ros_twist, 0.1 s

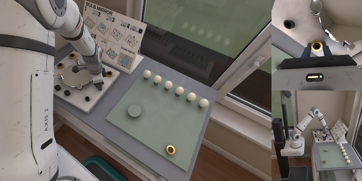R 495 275 39, 1 0 -100, 59 80 1, 39. Base. Camera 205 -106 671, 50 26 -82, 56 -82 8

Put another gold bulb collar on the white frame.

twist: {linear: {x: 0.000, y: 0.000, z: -0.008}, angular: {x: 0.00, y: 0.00, z: 0.00}}
gripper: {position: 0.050}
cmd_vel: {linear: {x: 0.000, y: 0.000}, angular: {z: 0.00}}
